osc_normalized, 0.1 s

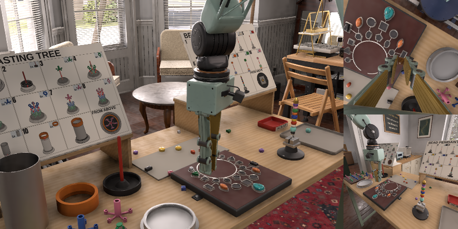R 624 -188 92, 1 2 -100, -32 95 1, 19. Base. Camera 7 457 559, 72 -60 -34, -65 -76 -2

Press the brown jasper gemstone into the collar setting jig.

[-0.078, -0.110, -0.011, -0.001, -0.003, -0.087, 0.88, 0.000, 0.000, 0.000]
